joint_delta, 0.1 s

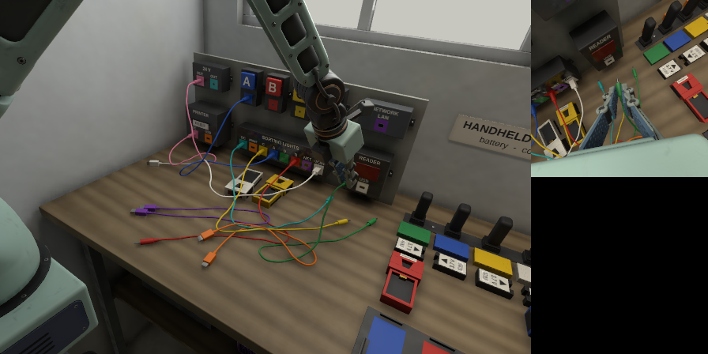R joints 28 35 5 103 15 7 -22, 633 -247 944, 54 -16 -82, -29 -96 0, 11. Torso joints 365. Base. Camera -11 -394 1307, 75 42 -52, 53 -84 8

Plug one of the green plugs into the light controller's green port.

R468478514529493495499489 B500500500
